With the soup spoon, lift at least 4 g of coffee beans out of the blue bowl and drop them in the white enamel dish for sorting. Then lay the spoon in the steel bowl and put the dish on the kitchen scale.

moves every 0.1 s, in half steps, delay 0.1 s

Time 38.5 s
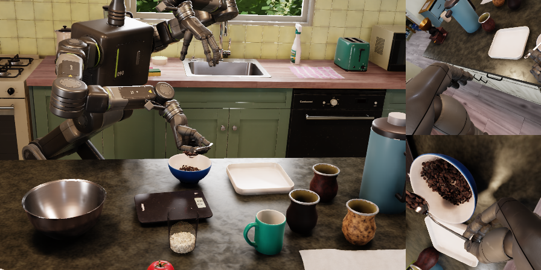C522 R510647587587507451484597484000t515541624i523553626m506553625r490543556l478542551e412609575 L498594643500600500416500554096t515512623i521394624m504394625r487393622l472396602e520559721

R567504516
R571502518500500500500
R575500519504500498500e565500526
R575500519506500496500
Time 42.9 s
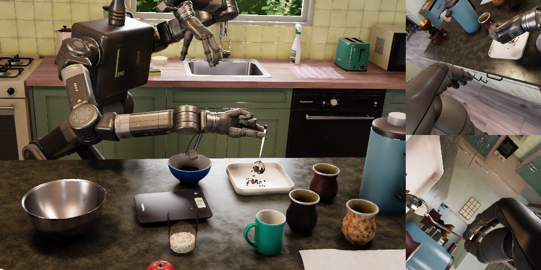C522 R547630574592505462537517591000t515541624i523552626m505553625r490543556l478542551e419631584 L498594643500600500416500554096t515512623i521394624m504394625r487393622l472396602e520559721

R474434513492496504500e477454473
R463428519488496506500e469450471
R443436528480494507500e451448468
R425460537474490511500
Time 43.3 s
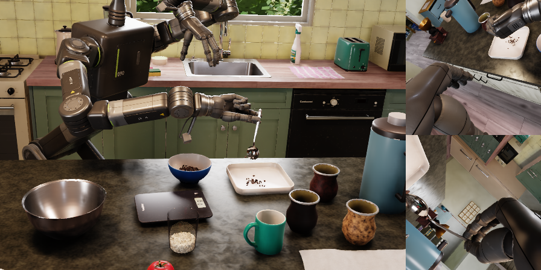C522 R539617577593504464534526590000t515541624i523552626m505553625r490543556l478542551e412621577 L498594643500600500416500554096t515512623i521394624m504394625r487393622l472396602e520559721

R409482541468488513500
R402500543466488513500
R400508545464488513500
R400512545465488515500
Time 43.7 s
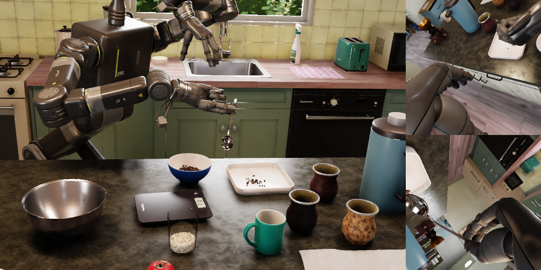C522 R520616586595505470524550584000t515541624i523552626m505553625r490543556l478542551e394614573 L498594643500600500416500554096t515512623i521394624m504394625r487393622l472396602e520559721

R405518541467488515500e420468497
R415526537470488513500
R443542526476492509500
R472562513484496505500
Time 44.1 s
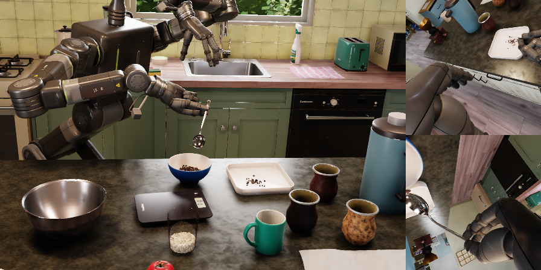C522 R503621592597507476514567573000t515541624i523553626m505553625r490543556l478542551e382609573 L498594643500600500416500554096t515512623i521394624m504394625r487393622l472396602e520559721

R492566504490498504500
R498560502494500502500
R498548500494500502500
R496538500494500502500
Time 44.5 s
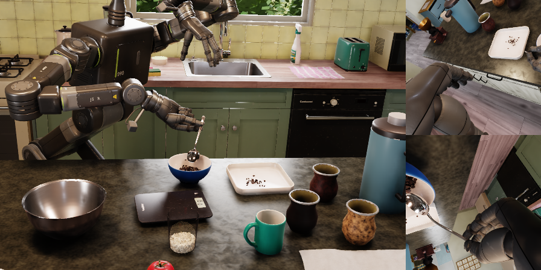C522 R501635593597508476511572568000t515541624i523553626m505553625r490543556l478542551e378613574 L498594643500600500416500554096t515512623i521394624m504394625r487393622l472396602e520559721

R498530498488500504500
R498528496482500505500
R498530498476500507500
R498530498472500509500
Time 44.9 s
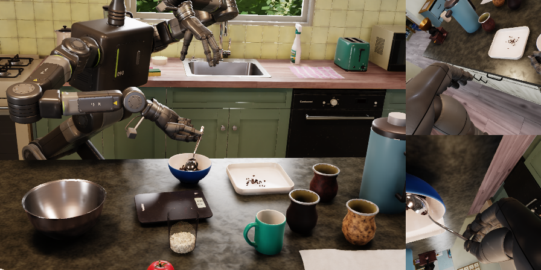C522 R501642592597508475509580559000t515541624i523552626m505553625r490543556l478542551e379614575 L498594643500600500416500554096t515512623i521394624m504394625r487393622l472396602e520559721

R496524494470500509500
R496518488474500507500
R494514488478500505500
R494512488478502505500
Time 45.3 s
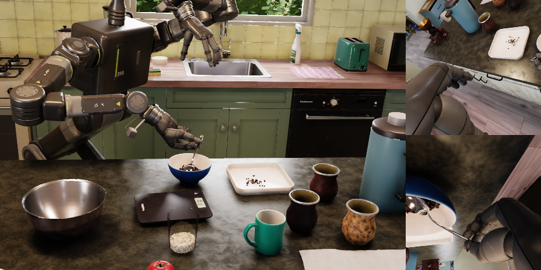C522 R500647589596508474504590543000t515541624i523553626m505553625r490543556l478542551e380616575 L498594643500600500416500554096t515512623i521394624m504394625r487393622l472396602e520559721

R495502484482502505500
R495494482490500504500
R493484480496500502500
R493482482496500502500
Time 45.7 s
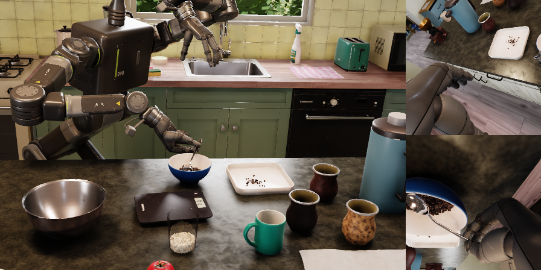C522 R499647585596508473502594535000t515541624i523553626m505553625r490543556l478542551e380615574 L498594643500600500416500554096t515512623i521394624m504394625r487393622l472396602e520559721

R496484488490500502500
R498490496482500503500
R500494506476500507500
R502496510472500509500
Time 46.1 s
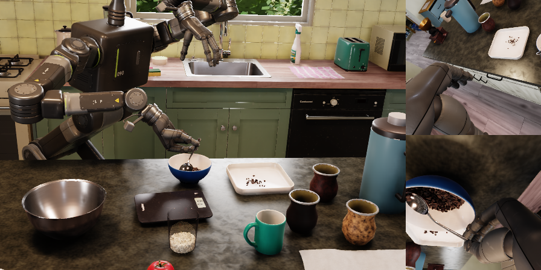C522 R499645583596508472499597524000t515541624i523553626m505553625r490543556l478542551e381614574 L498594643500600500416500554096t515512623i521394624m504394625r487393622l472396602e520559721

R504498514470500509500t502520492
R504502514470500507500
R504502514470500507500
R502502514470500509500
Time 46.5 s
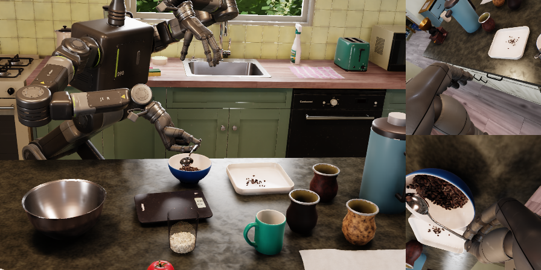C522 R499646585595508471494600506000t514541624i523553626m505553625r490543556l478542551e385616574 L498594643500600500416500554096t515512623i521394624m504394625r487393622l472396602e520559721

R502500512472500507500
R502500508476502505500
R500500504486502504500
hold
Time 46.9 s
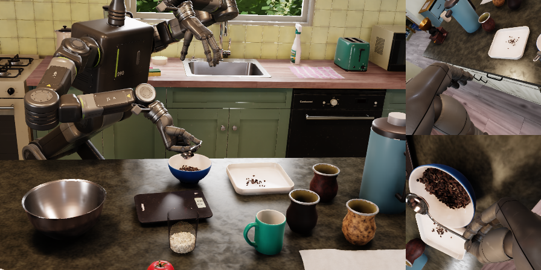C522 R500646587595506469489599487000t514541624i523553626m505553625r490543556l478542551e390619574 L498594643500600500416500554096t515512623i521394624m504394625r487393622l472396602e520559721

hold
hold
hold
hold
